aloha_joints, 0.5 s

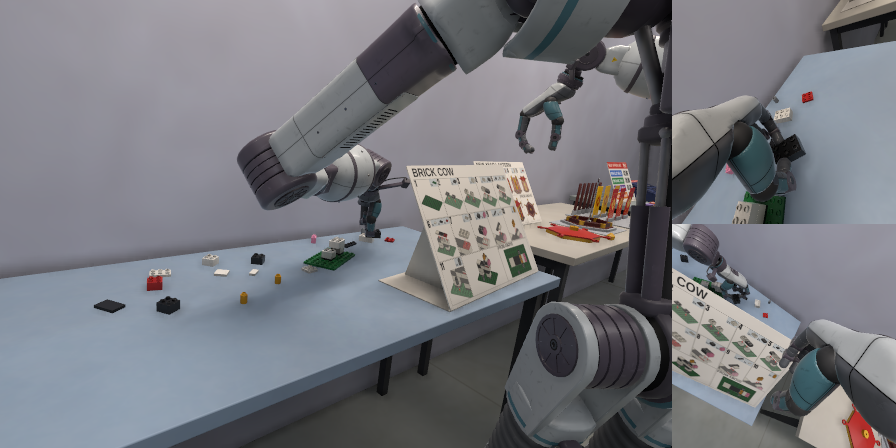R joints 83 56 -69 117 -104 78 -158, 594 -178 381, -17 -13 -98, 78 59 -22, 45, tips 21 26 153, 30 90 155, 5 91 154. L joints 36 44 -42 98 28 -60 40, 689 267 60, -1 -2 -100, -100 2 1, 13, tips 24 -34 133, 26 -80 135, 9 -55 79. Torso joints 557. Base. Camera -554 477 394, 97 -8 -24, -6 -99 9
[0.628, 0.772, -0.730, 1.718, 0.494, -1.050, 0.696, 0.11, 0.024, -0.034, 0.133, 0.026, -0.080, 0.135, 0.009, -0.055, 0.079, 1.456, 0.973, -1.199, 2.046, -1.811, 1.369, -2.755, 0.37, 0.021, 0.026, 0.153, 0.030, 0.090, 0.155, 0.005, 0.091, 0.154, 0.557, 0.000, 0.000, 0.000]

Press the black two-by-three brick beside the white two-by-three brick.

[0.530, 0.791, -0.612, 1.823, 0.292, -1.346, 1.125, 0.00, 0.025, -0.048, 0.128, 0.029, -0.064, 0.128, 0.009, -0.055, 0.079, 1.457, 0.973, -1.199, 2.045, -1.811, 1.370, -2.755, 0.37, 0.021, 0.026, 0.153, 0.030, 0.090, 0.155, 0.006, 0.091, 0.154, 0.557, 0.000, 0.000, 0.000]
